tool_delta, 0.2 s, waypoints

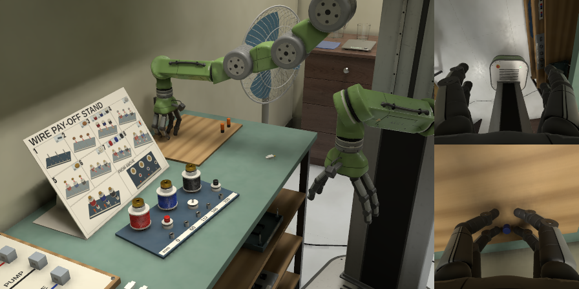R -204 724 1552, 0 100 0, -59 0 -81, 24, tips 18 -20 147, 18 20 147, -18 20 146, -18 -20 147. L 283 623 914, 0 100 0, -74 0 67, 126, tips 18 74 147, 18 -74 147, -18 -74 147, -18 74 147. Base. Camera 748, -1 45 89, 100 3 0

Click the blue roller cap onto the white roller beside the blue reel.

R500500500500500500499t500500500i500499500r500500500 L500500500500500500500 B501500500
